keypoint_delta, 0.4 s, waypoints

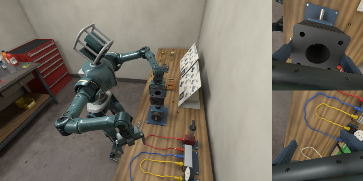R -79 684 377, 11 99 -4, 94 -9 32, 110. L 104 745 839, 0 100 -1, 97 0 -26, 104. Base. Camera 992, -6 63 77, 100 9 0

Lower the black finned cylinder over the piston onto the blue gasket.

R499499500500500501500500501 L500504500491500503510500496 B500500500
